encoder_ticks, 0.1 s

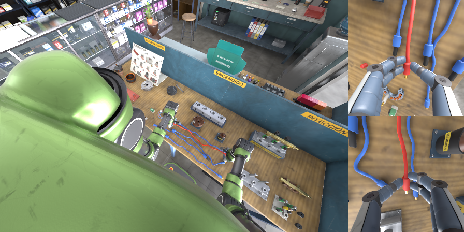R joints -6 2 84 4 -112 -2, 456 -164 64, 23 11 -97, 96 11 24, 8, tips 0 -13 144, 12 12 147, -12 13 147. L joints 16 -3 89 0 -112 -8, 421 307 64, 27 -1 -96, -95 -16 -26, 7, tips 0 15 144, 12 -8 146, -12 -10 147. Torso joints 839. Base. Camera 86 40 977, 38 29 -88, 61 -79 0
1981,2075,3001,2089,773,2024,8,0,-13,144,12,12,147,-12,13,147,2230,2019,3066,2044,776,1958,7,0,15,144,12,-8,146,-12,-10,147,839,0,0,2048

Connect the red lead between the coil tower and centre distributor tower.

2016,2018,3138,2176,789,2045,0,0,2,138,12,0,141,-12,0,141,2268,1957,3200,2143,803,1979,0,0,-5,134,12,9,137,-12,8,138,839,0,0,2048
